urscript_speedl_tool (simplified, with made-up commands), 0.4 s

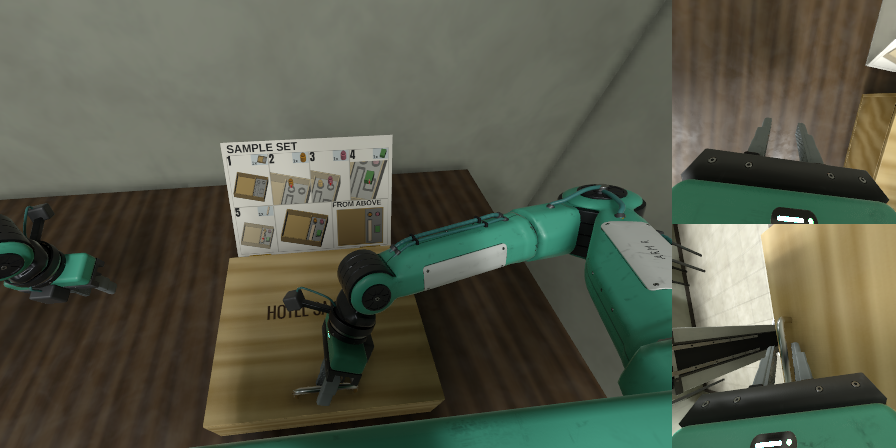R -18 549 124, -30 83 -48, -10 47 88, 23. L -455 518 289, -2 97 25, 100 0 10, 36. Base. Head -6 49. Camera 686, 0 75 66, 100 0 0

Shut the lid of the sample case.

right: speedl(in_tool([0.000, -0.002, -0.005, -0.01, -0.01, 0.02]), a=5)
right: rq_move(186)
left: speedl(in_tool([0.000, 0.000, 0.000, 0.00, 0.00, 0.00]), a=5)
left: rq_move(171)
set_base([0.000, 0.000, 0.000])
set_head([0.00, 0.00])
